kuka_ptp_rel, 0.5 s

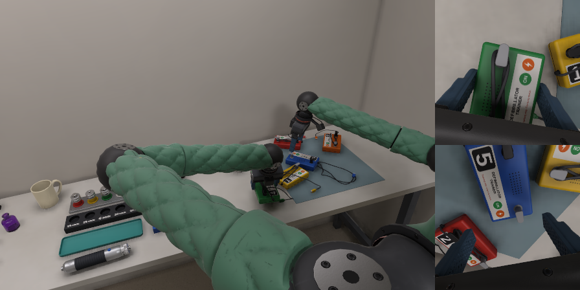R joints 57 28 -53 77 57 -91 -5, 951 -175 98, 13 11 -99, -66 75 0, 93. L joints 86 33 -110 106 56 -63 -103, 783 48 58, 38 -6 -92, -16 -99 0, 80. Torso joints 732. Camera -66 406 845, 82 -18 -54, -26 -96 -8

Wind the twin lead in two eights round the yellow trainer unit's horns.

R: PTP_REL {A1 -0.02, A2 -0.07, A3 -0.04, A4 -0.16, A5 -0.04, A6 0.11, A7 -0.11}
L: PTP_REL {A1 -1.62, A2 -0.07, A3 -1.33, A4 -2.15, A5 -1.63, A6 2.38, A7 -0.26}
L: GRIP(68.0)
SET_torso({t1 1.5})
